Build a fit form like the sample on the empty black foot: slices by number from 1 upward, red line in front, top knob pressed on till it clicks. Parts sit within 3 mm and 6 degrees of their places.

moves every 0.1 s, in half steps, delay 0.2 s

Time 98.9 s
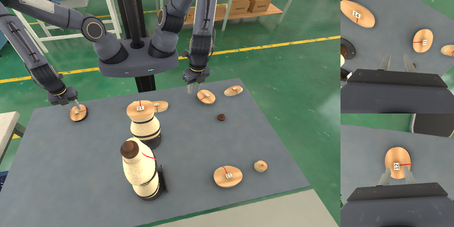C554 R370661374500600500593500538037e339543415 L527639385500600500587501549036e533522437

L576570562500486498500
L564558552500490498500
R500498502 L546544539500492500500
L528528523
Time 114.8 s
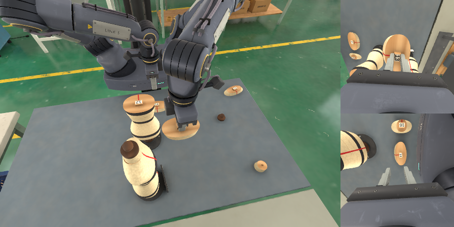C554 R478625381500600500488500599037e409537358 L502601314500600500522500402017e539534384

L391478507502502500500
L405496497
L433508490500502502500
L457512490
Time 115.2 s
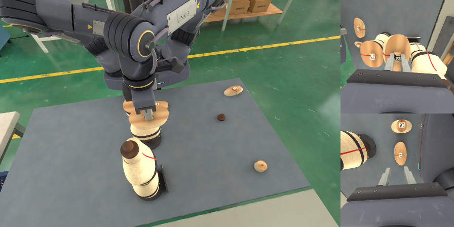C554 R478625381500600500488500599037e410537358 L479593317500600500520500402017e526533381

L481508495
hold
L500498502
hold
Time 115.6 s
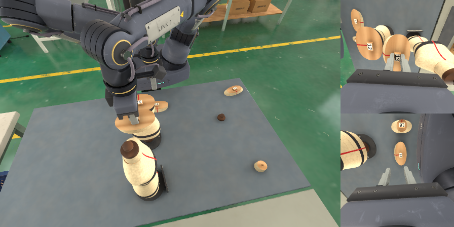C554 R478625381500600500488500599037e409537358 L471596315500600500520500402017e519536377

hold
hold
hold
R502500502
L502500502
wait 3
B496500500
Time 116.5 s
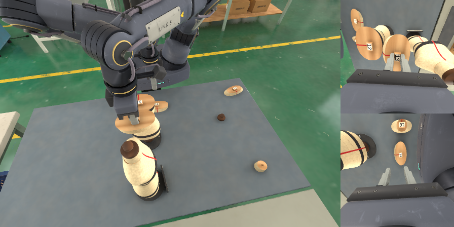C554 R478625381500600500488500599037e410537358 L471596315499600500520500402017e519536377

B484500500
B468500500
B457501500
L499494508 B454501500
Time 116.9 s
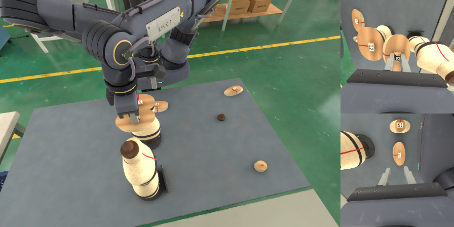C554 R477626385500600501488499599037e409537361 L470596318499600501520501402017e519536380

B462500500
B476500500
hold
hold
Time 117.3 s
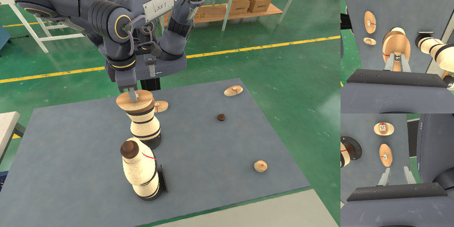C554 R474625404500600500488500599037e406537378 L467595337499600500520500402017e516536397

hold
hold
hold
hold
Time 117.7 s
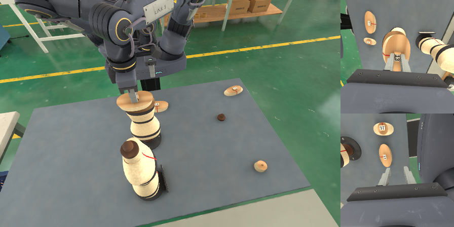C554 R474626402500600500488500599037e406537380 L468596336499600500520500402017e515536398

hold
hold
L506500503
L511500506
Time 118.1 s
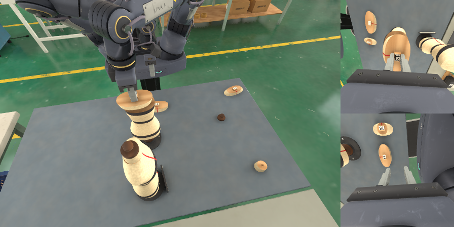C554 R474625403500600500488500599037e406537380 L467596336499600500520500402017e516536399

L511502506
L508504503
L504508503
L502510502
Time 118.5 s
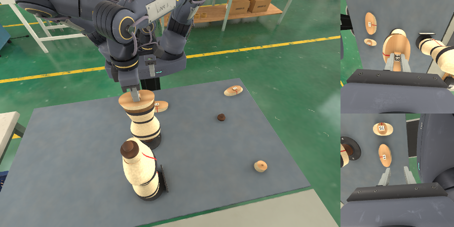C554 R474625403500600500488500599037e406537380 L469596337499600500520500402017e517536399

L502510502
L502512502
L500510502
L500508502
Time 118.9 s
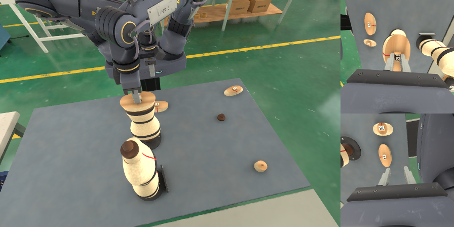C554 R474625403500600500488500599037e406537380 L470599337499600500520500402017e518536399

hold
hold
hold
L500500502500500500517
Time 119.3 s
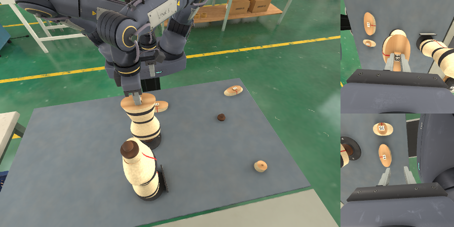C554 R474625403500600500488500599037e406537380 L469601337499600500520500402017e518536399

hold
hold
hold
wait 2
R500506498 L501490504
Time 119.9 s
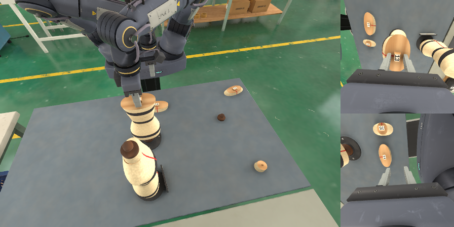C554 R474625403500600500488500599037e406537380 L469601337499600500520500402034e518536399

R501520492 L501476504
R503546480 L509466508500492500500
R506572467 L524464516500480500500
R508592457e525556460 L545476530500466500503
R509602451e526568456 L564492542500452500500
